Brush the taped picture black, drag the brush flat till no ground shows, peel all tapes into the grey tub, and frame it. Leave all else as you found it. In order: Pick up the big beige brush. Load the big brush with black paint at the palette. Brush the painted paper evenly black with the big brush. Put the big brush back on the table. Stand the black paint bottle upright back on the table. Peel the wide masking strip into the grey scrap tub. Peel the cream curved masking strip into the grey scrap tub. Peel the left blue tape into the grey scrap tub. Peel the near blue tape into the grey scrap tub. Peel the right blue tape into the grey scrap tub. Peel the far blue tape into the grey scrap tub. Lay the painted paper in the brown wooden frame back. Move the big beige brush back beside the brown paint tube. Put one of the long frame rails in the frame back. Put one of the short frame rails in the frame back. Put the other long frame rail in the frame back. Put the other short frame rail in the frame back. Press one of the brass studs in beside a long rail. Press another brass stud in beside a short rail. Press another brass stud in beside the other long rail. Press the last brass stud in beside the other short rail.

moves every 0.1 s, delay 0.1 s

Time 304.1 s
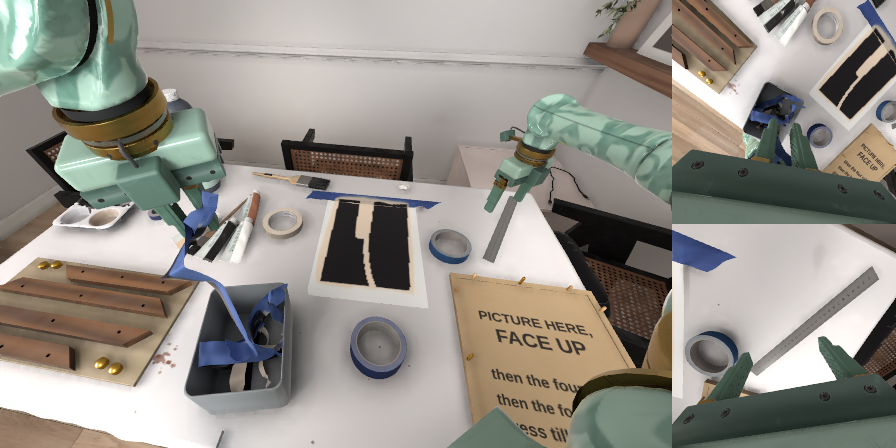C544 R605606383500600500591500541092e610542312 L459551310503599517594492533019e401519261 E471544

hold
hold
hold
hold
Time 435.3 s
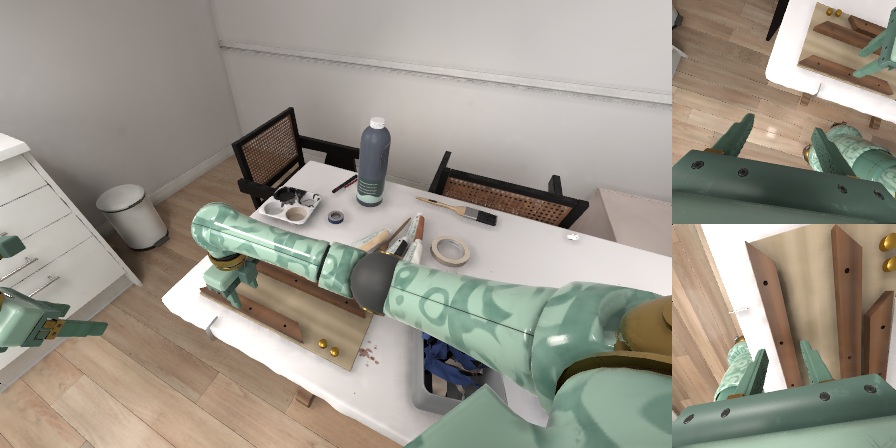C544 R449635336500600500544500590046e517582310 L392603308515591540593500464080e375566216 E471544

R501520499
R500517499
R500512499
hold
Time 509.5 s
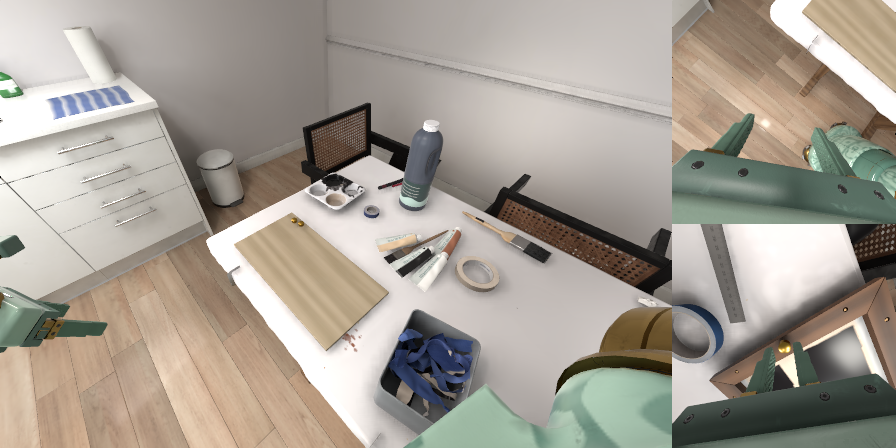C544 R674636238500600500539500408026e605575217 L392602308515591540593500464080e375566216 E471544

hold
R500500500500500500474
hold
hold
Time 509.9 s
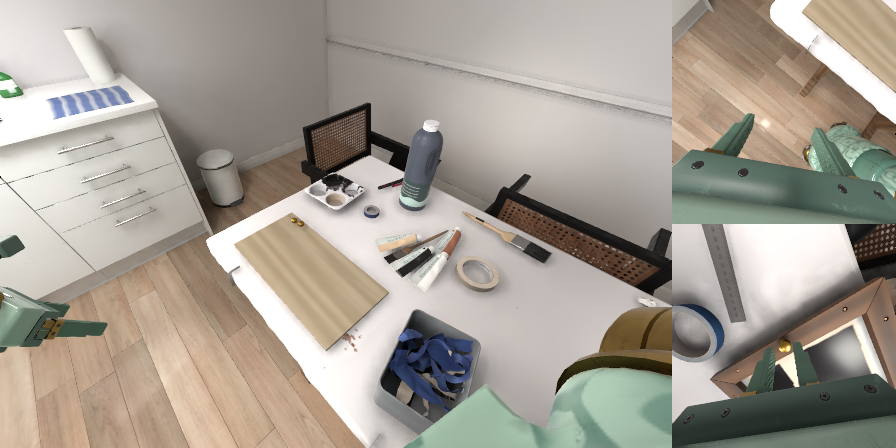C544 R674635238500600500539500408005e605575217 L392602308515591540593500464080e375566216 E471544

hold
hold
R500505500
R500510500e499507506
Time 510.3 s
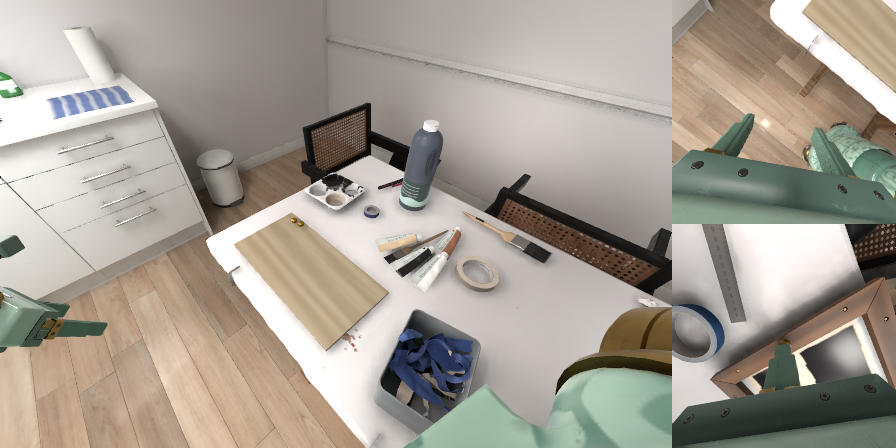C544 R674636238500600500539500408000e605575217 L392602308515591540593500464080e375566216 E471544

R500513500
R500512499
R500512499
hold
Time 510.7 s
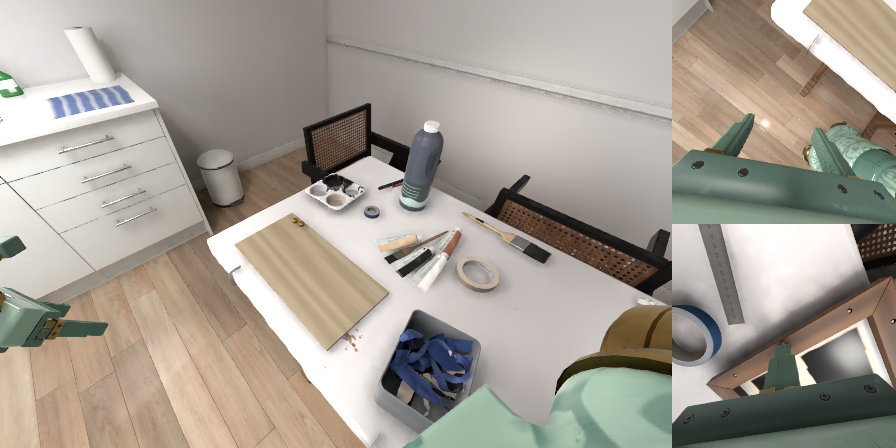C544 R675638239501600500539499408000e605577219 L393603308515591540593500464080e376566216 E471544

hold
R500513499
R500514499
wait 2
R500503499
R500493499
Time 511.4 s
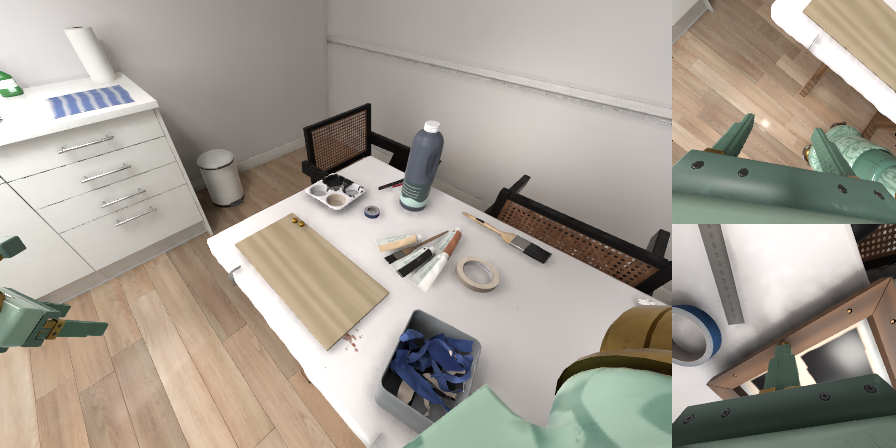C544 R675638239501600499539499408000e606577219 L393603308515591540593500464080e376566216 E471544

R500483499501500500500
R499477499
R499484500
hold
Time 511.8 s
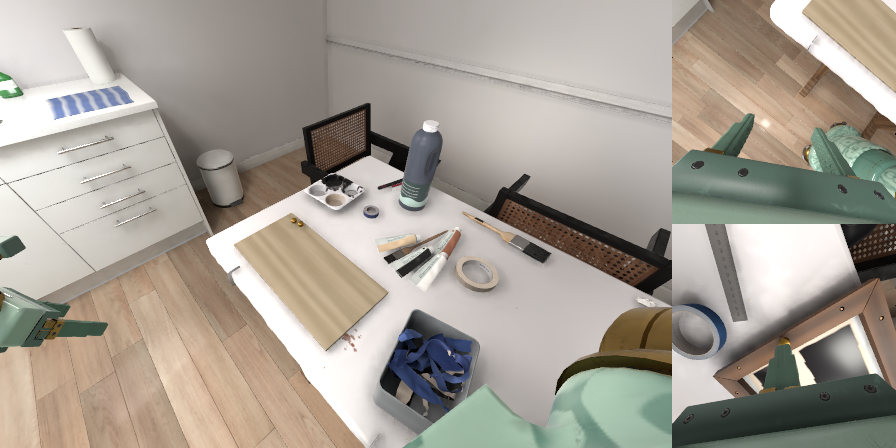C544 R674632238500600500539500408000e605574216 L392603308515591540593500464080e376566216 E471544

R501500500
hold
hold
B503501498
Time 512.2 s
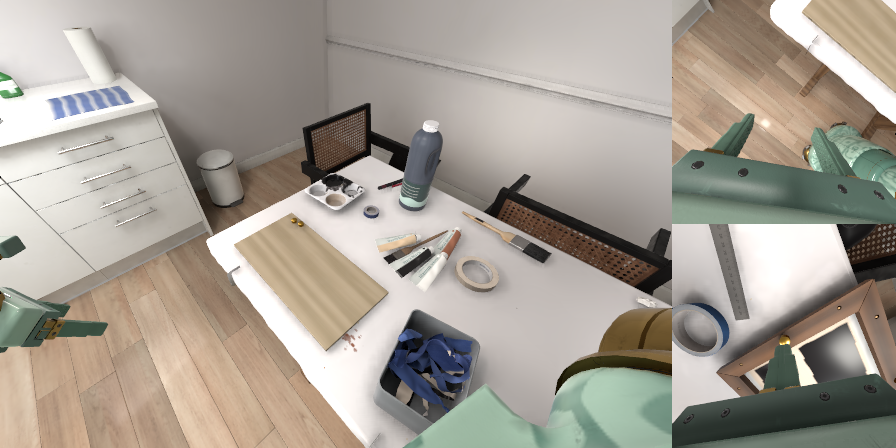C544 R673631238500600500539500408000e605574216 L392603308515591540593500464080e375566216 E471544

B508502496
B513504493
B518505490
B523506487
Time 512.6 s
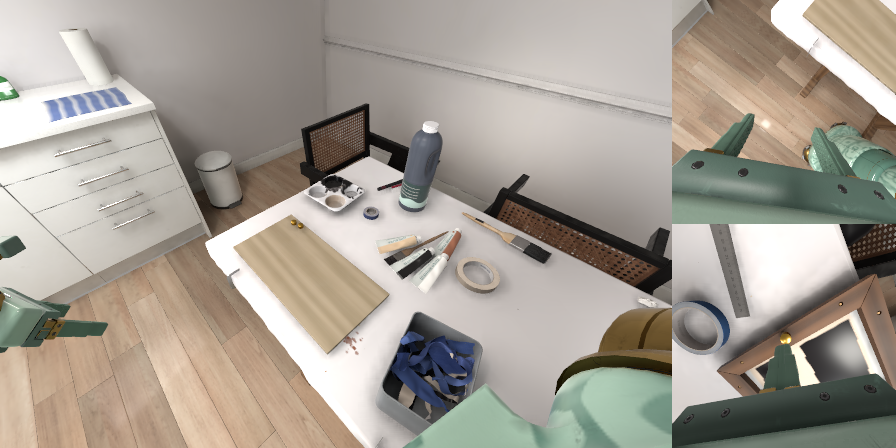C544 R673631238500600500539500408000e604574216 L392602308515591540593500464080e375566216 E471544

B526507484
B530509482
B533509482
B535510481
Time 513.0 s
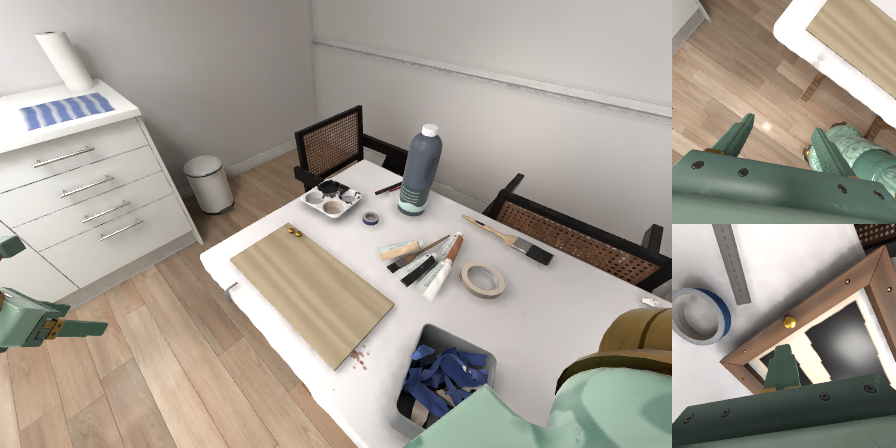C544 R673631238500600500539500408000e604574216 L392602308515591540593500464080e375566216 E471544

B535510480
B536510479
B536509479
B534509480
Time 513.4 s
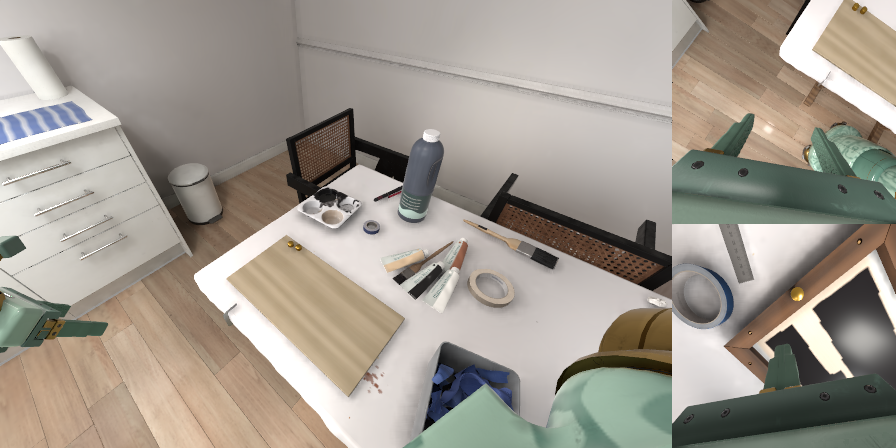C544 R673631238500600500539500408000e605574216 L392603308515591540593500464080e375566216 E471544

B531509482
B529508484
B525507486
B521506488
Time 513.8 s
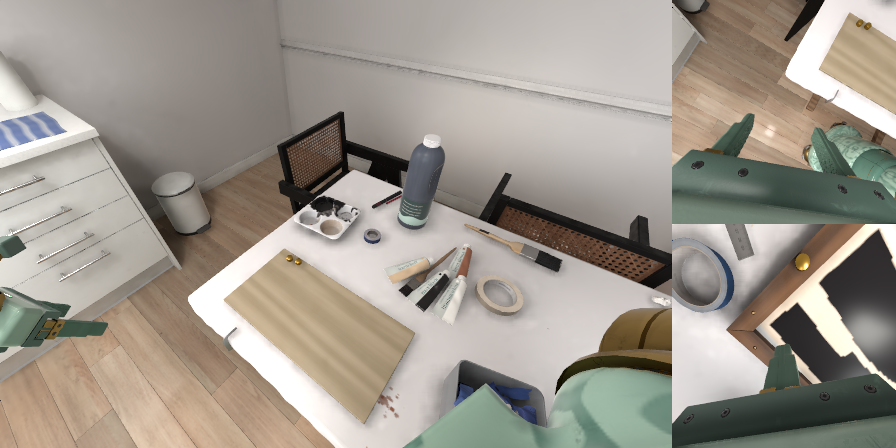C544 R674631238500600500539500408000e605574216 L392603308515591540593500464080e375566216 E471544

B517505490
B511503493
B506501497
hold
